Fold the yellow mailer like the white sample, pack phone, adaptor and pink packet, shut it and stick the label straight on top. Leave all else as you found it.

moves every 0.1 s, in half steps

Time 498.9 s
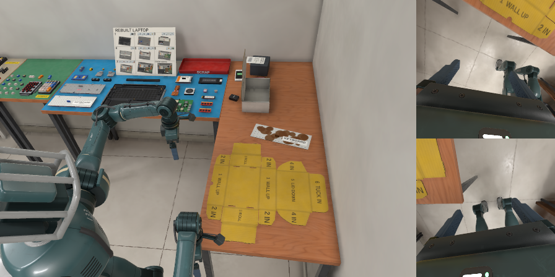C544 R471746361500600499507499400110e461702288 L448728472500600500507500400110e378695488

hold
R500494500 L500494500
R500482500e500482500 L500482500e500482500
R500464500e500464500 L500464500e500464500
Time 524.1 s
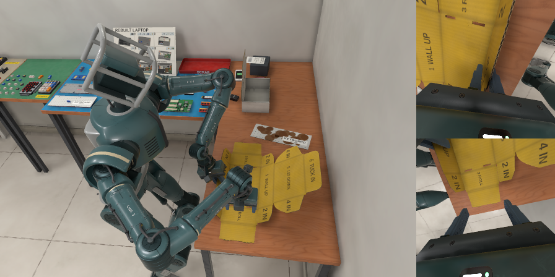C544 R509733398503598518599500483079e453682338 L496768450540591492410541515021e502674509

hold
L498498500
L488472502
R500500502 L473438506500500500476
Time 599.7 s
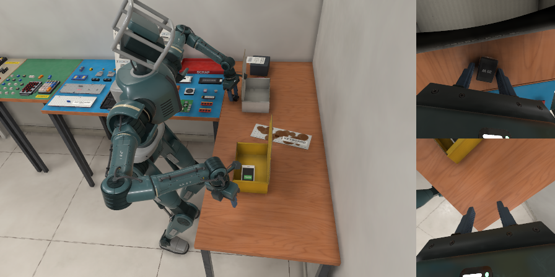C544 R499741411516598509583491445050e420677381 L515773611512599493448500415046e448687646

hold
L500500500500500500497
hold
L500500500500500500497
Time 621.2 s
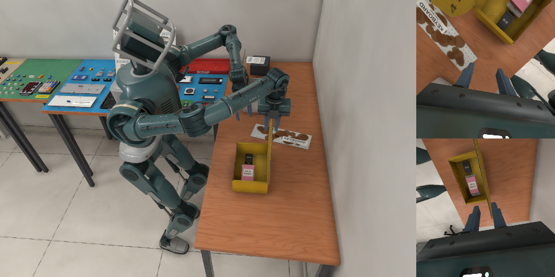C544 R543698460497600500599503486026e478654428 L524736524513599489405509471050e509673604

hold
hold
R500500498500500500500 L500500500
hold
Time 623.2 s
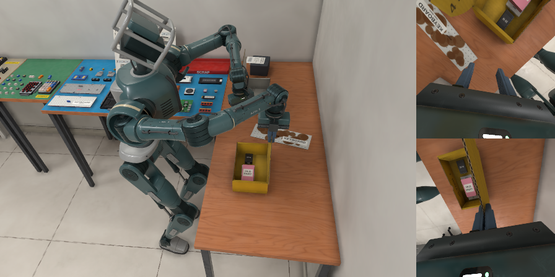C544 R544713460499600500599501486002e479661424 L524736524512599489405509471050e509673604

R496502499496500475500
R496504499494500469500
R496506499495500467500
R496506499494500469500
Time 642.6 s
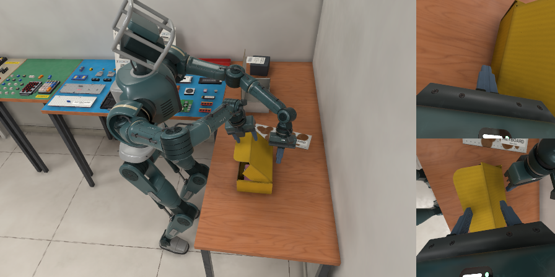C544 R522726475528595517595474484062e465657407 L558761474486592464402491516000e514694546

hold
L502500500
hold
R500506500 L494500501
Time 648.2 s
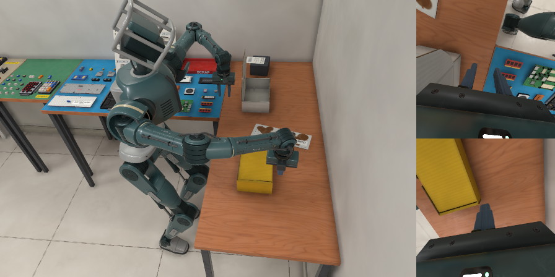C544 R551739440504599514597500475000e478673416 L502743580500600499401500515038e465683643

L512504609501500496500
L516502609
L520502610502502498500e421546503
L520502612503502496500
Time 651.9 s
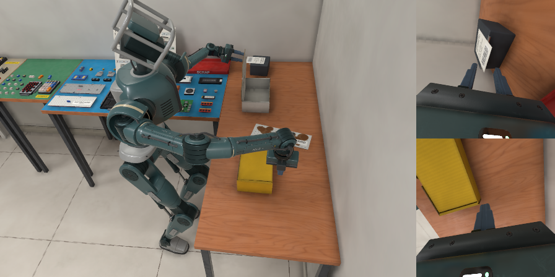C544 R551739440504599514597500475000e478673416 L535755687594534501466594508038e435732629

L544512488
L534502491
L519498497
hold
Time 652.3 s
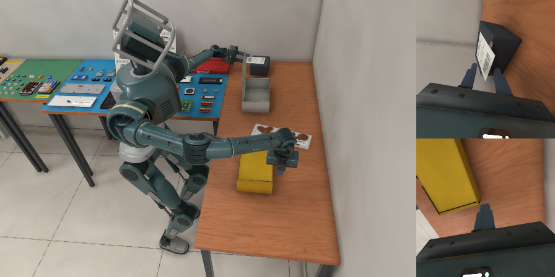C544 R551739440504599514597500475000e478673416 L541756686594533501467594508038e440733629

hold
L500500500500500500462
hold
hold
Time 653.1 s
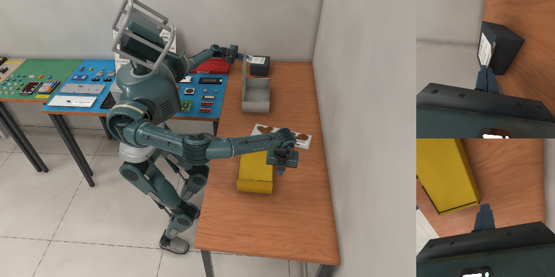C544 R551739440504599514597500475000e478673416 L541755686595532501468594508000e440732629

L492484501
L486456502
L480436501
L482436497
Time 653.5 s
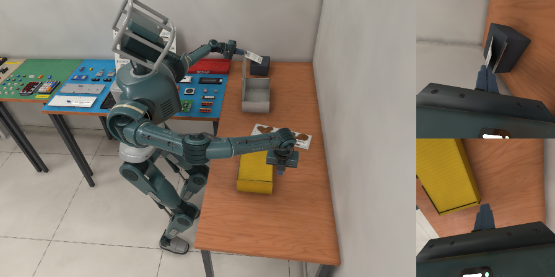C544 R551739440504599514597500475000e478673416 L538745686594533501467594508000e436730631

L480446485501500504500
L476454468501500508500
R500500500 L472468454503502510500
L473480450502502512500
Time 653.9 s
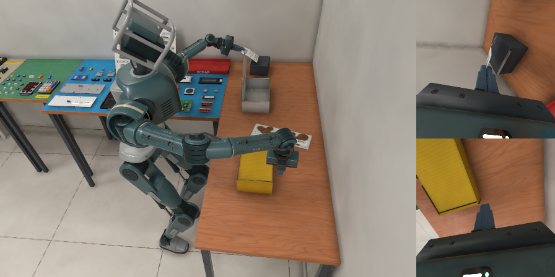C544 R551739440504599514597500475000e478673416 L533737679592539502461592510000e426726632

L483490467
hold
L500502500500500500500
hold
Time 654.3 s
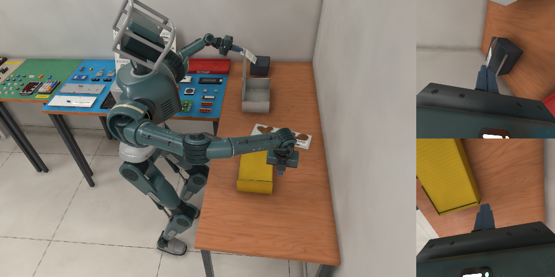C544 R551739440504599514597500475000e478673416 L531736677591541502459591510000e422724632

B499499500
B495495503
B487487509
B478479514
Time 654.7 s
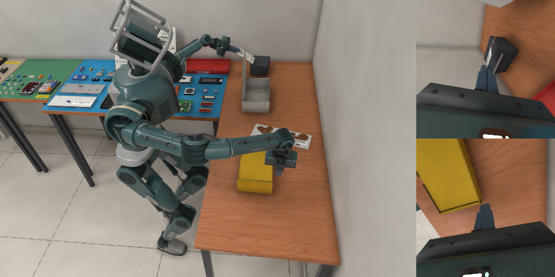C544 R549740440503599514597500477000e476673415 L525736676591541503459591509000e417724631

R496498497500500500500 B471473518
B469471519
B471472518
B476478515
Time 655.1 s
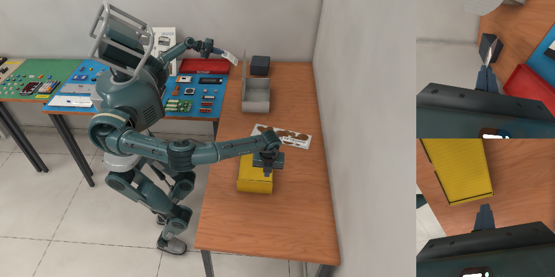C544 R537739438503599514598500482000e466673410 L500736673591541508458591507000e396724622

B484485510
B493494505
hold
hold
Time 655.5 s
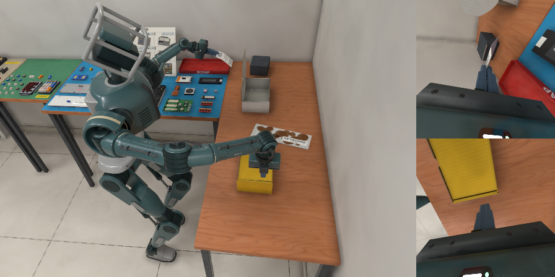C544 R535739439502599514599500484000e463673408 L495736672591541510458591507000e389724619

hold
hold
R500500500
hold
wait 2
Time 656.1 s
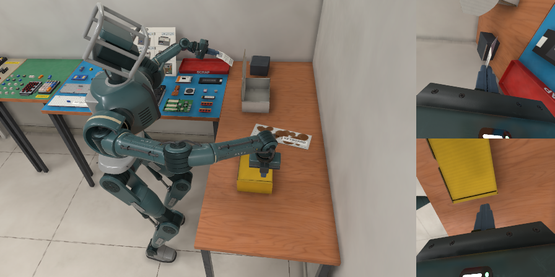C544 R535739439502599514599500484000e463673408 L495736672591541509458591507000e389724619

L511502469498502516500
L521504438493504531500
L523504425493506537500
L521506426493506537500e515444533
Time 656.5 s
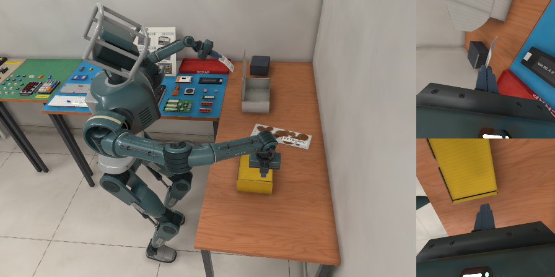C544 R535739439502599514599500484000e463673408 L499736660580560505440580505000e388715624

L521504428495506538500e530452531
L521502426494506540500
L518502416493506537500
L512502405493504535500
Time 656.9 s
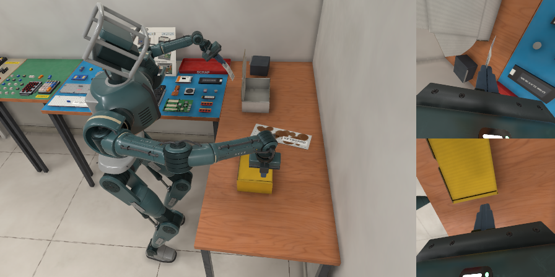C544 R535739439502599514599500484000e463673408 L503737643561579499421561504000e396704630

L503502397496502528500e534470515
L496502390499502522500e525482510
L492504390500502516500e523484507
L490504391500500514500e527482508
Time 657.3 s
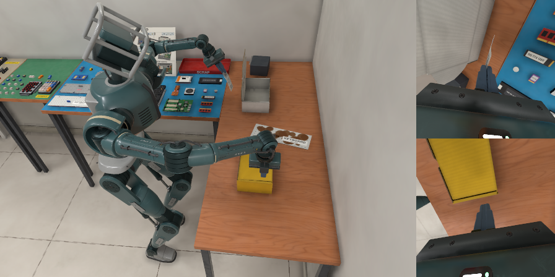C544 R535739439502599514599500484000e463673408 L503737620548588498412548505000e402699633

L488504391500500514500e539480508
L488504389500500514500e549472509
L490502391500500514500e564464507
L488502391500500514500e572462504
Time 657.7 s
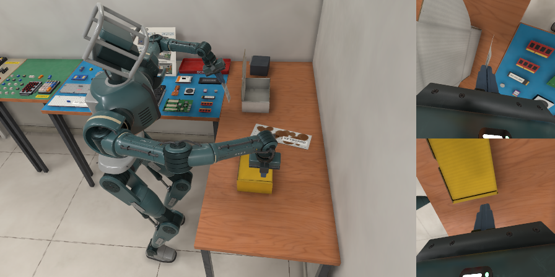C544 R535739439502599514599500484000e463673408 L500737597539592499408539505000e413693635

L490502389498500514500e585458498
L491502392498500512500
L497498393499500508500
L502494391499498504500
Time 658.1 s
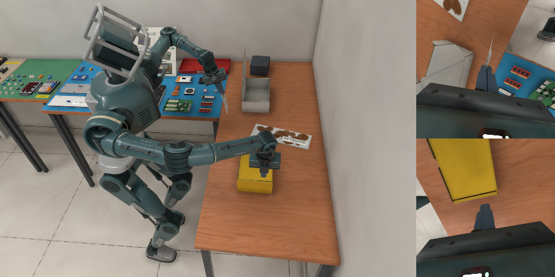C544 R535739439502599514599500484000e463673408 L500737573533595499406533504000e433683633

L508492392
L512492391498496498500e612442441
L516490393499496494500
L517486393499496490500
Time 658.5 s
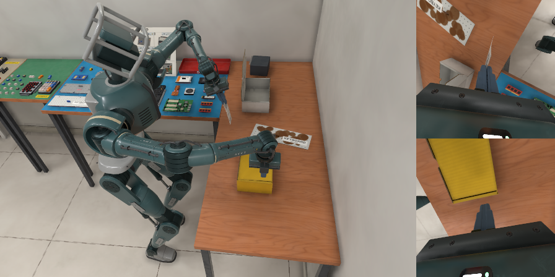C544 R535739439502599514599500484000e463674408 L503735550536593500407535502000e456670621

L521482396499496482500
L527476399500496472500
L530474403499494465500e571466403
L532474408500494462500
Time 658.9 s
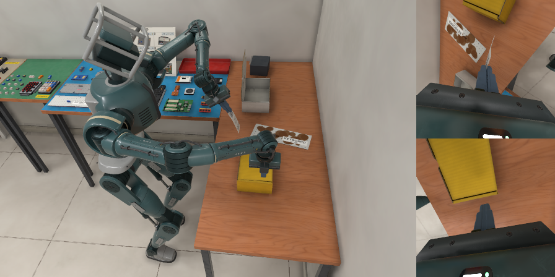C544 R535739439502599514599500484000e463674408 L509730528555584502416555498000e474663601

L531472412500496462500
L531476414500496462500
L528484415502496462500
L526492417503498462500
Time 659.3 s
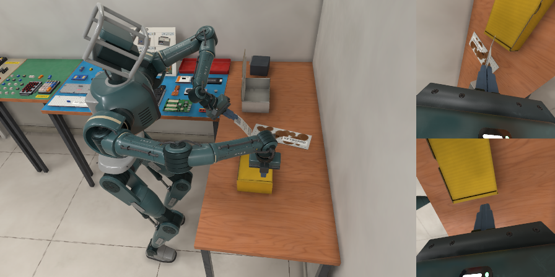C544 R535739439502599514599500484000e463674408 L515725509576565505435576497000e485661578

L523502423505498462500
L521508424505500462500e515518383
L517512426505500462500e506522386
L517512426505500462500e498530387
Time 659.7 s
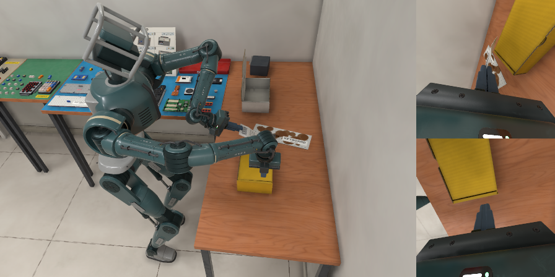C544 R535739439502599514599500484000e463674408 L520727493591541508459591500000e489665553

L517518424505500462500
L515528425503500462500
L509554435501500466500
Re500500500 L506576446498500473500e478596428
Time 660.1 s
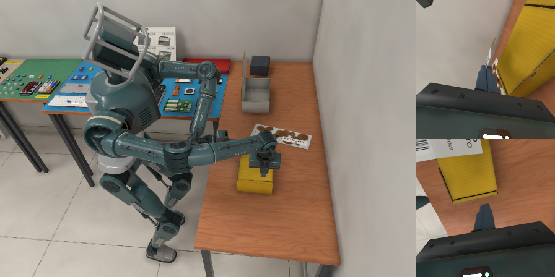C544 R535739439502599514599500484000e463673408 L522735478598515509484599502000e486677530

L503580468498500486500e486600468
L500570488499500494500e492588497
L500542500e497554508
hold
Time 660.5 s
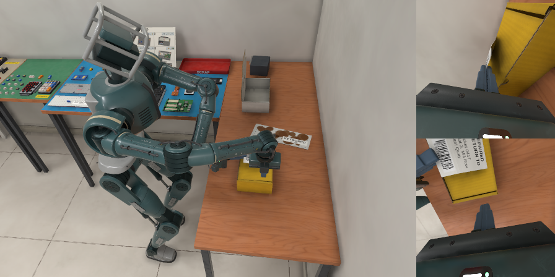C544 R535739439502599514599500484000e463673408 L522747475599510509490599501000e483695526

hold
hold
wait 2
L502500502
hold
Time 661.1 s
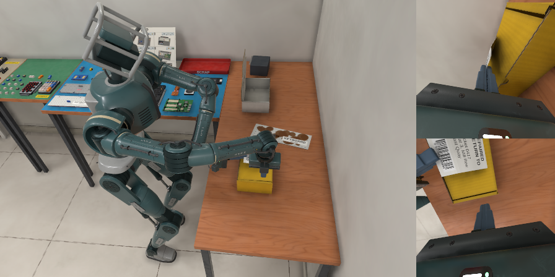C544 R535739439502599514599500484000e463673408 L523747475599511509489599502000e484695526

hold
hold
R506508531 L495500503500498500500
R511514562 L493500505500496500500e501512506
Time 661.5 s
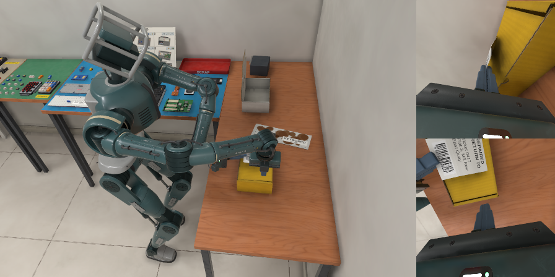C544 R535740443502599514599500484000e464674410 L522747475599511510489599502000e484695526

R513518579 L495504503e501518508
R513518575 L500510502e499520506
R512520572 L500514500e497518504
R512526570500498500500 L498518500
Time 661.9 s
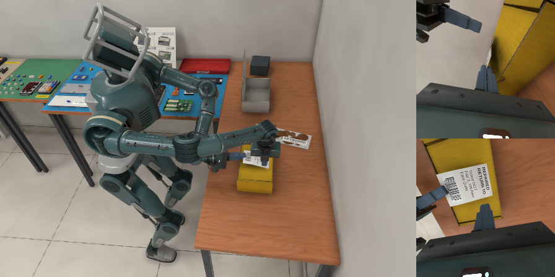C544 R538745459502599514599500484000e469677421 L522750476599511511489599502000e484699528

R511540562 L500512500
R507554550
R505550535
R502540525
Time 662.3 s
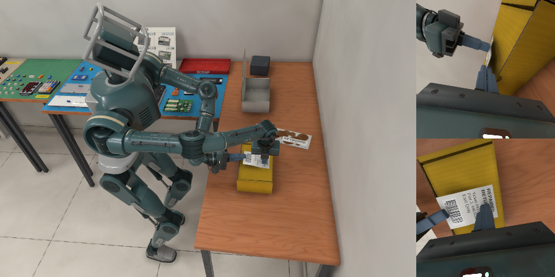C544 R540755469502599514599500485000e472684431 L522751476599511511489599501000e483700528

R502522512
L498500498500500500512
hold
hold
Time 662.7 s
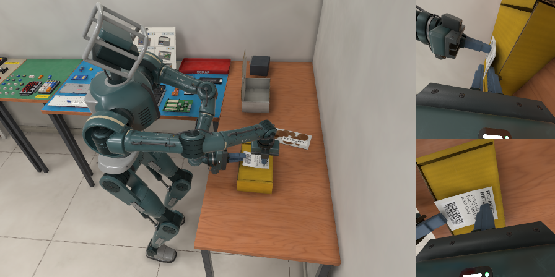C544 R540755469502599513599500484000e472685433 L521750476599511511489599502012e483700527

hold
hold
L502498502
L495494503
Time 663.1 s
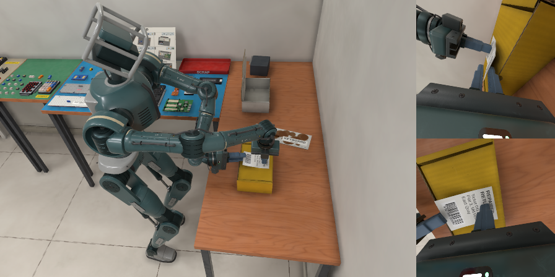C544 R540755469502599513599500484000e472685433 L521750476599510511489599502012e483700528

L465490515500500502500
L441488532
L461486559501502506500
R499510504 L498482583503502510500e529464567
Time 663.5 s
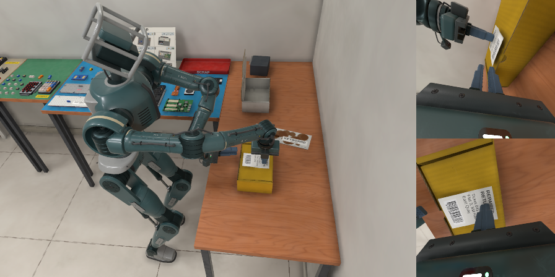C544 R540755469502599513599500484000e472685433 L513747485599514510486599502012e485698532

R499494504 L519480594503500510500e530452583
R493478505 L525480595503500510528e524454588
R467476507e492462458 L527478593502500512500e518452596
R438490509e485458439 L529476591502500514500e508448600
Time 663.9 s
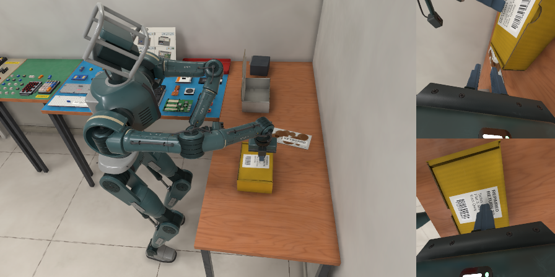C544 R535752471502599514599500485000e472681429 L518743505597523509477597504028e491688552

R449518505 L539474582502500516500e500442599
R482534501 L550470574503500519500e490436596
R498528500 L559466567505500521500e482434598
R500508500 L556468559503500521500e475452591
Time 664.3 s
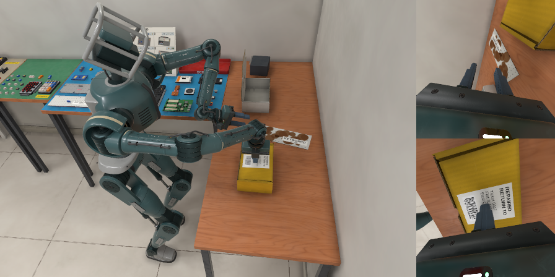C544 R531755471502599514599500484000e470680424 L529736521593536510463593506040e489675573

R500492500 L537480536500500514500e481478562
R494478501 L514494512
R465476505
R438492507 L498500500
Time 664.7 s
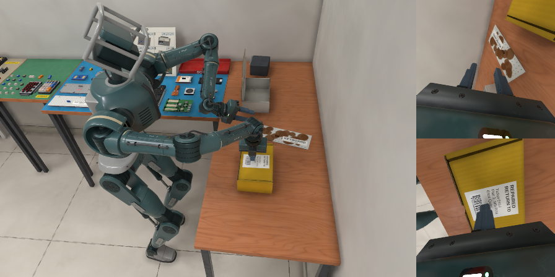C544 R525752472502599514599500485000e469677421 L532734524591540510459591506040e487672581

R452518507
R481534503500500500500
R498528500e503510505
R500510500e501498504
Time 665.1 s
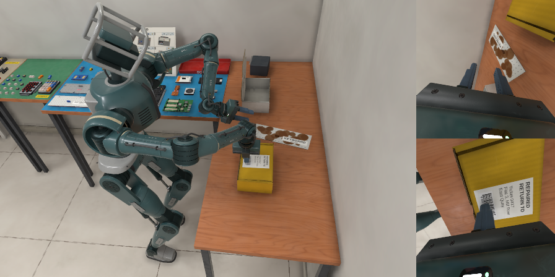C544 R521756472502599514599500484000e468677418 L532734524591540510459591506040e487672581

hold
hold
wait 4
L502502498502500500500
hold
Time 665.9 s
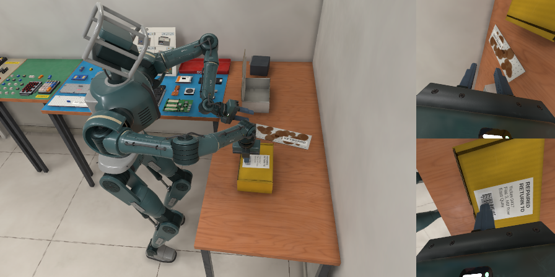C544 R521756472502599514599500484000e468676418 L532734524591540510459591506040e487672581

hold
hold
R499468494500500500540
R496430483500502500540
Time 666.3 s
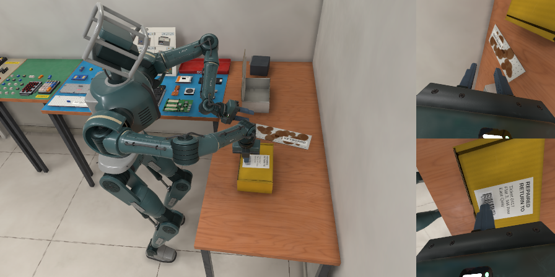C544 R521754472502599514599500484001e468675417 L532734523591540510459591507040e487672580

R486422456500508498540 L500498500
R474446428500514498540e459456433
R471462409500516498540e448462424
R469466407500516498532e442472423
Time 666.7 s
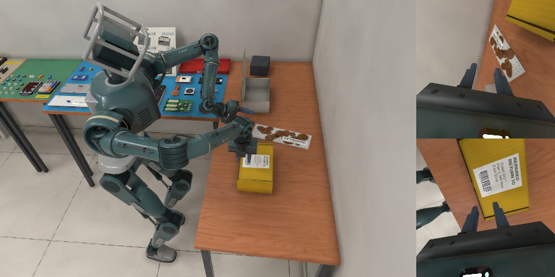C544 R516741459505599514597498476037e460666404 L532734523591540510459591507040e487672581

R467466406500518498500e438480426
R467466406500518498500e435482432
R467466406498516498500
R470468413498514498500
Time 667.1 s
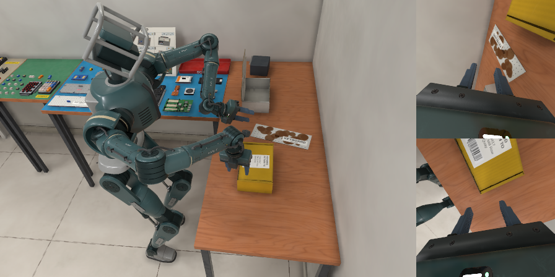C544 R509733439509599513593496464060e445662389 L532734523591540510459591507040e487672581

R481482447500510498500
R495494481
hold
hold
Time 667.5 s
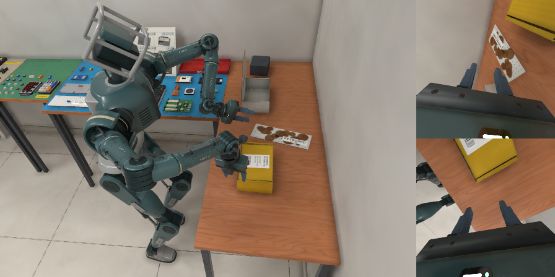C544 R507731432511599513591495460060e440662384 L532734524591540510459591507040e487672581

hold
hold
R500500502
hold
hold
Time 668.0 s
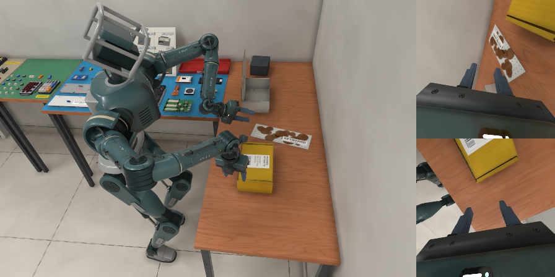C544 R507731432511599513591495460060e440662385 L532734523591540510459591507040e487672581

hold
hold
hold
hold
